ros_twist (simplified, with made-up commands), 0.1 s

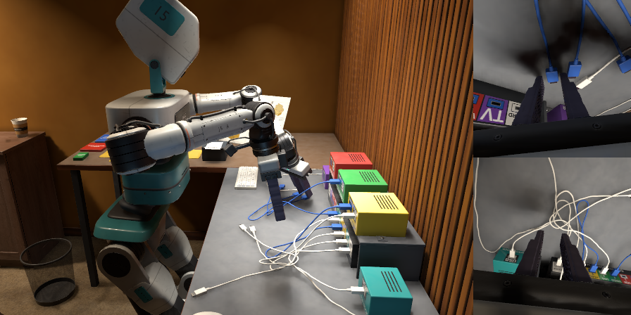R 467 -339 188, 21 2 -98, -8 100 0, 30. L 571 129 29, 36 35 -87, -70 72 0, 30. Base. Camera 453 -1187 634, -10 94 -33, 99 10 -2

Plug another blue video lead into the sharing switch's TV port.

right_twist: {linear: {x: 0.000, y: 0.000, z: 0.000}, angular: {x: 0.00, y: 0.00, z: 0.00}}
right_gripper: {position: 0.030}
left_twist: {linear: {x: -0.002, y: 0.001, z: -0.043}, angular: {x: 0.00, y: 0.00, z: 0.00}}
left_gripper: {position: 0.030}
cmd_vel: {linear: {x: 0.000, y: 0.000}, angular: {z: 0.00}}
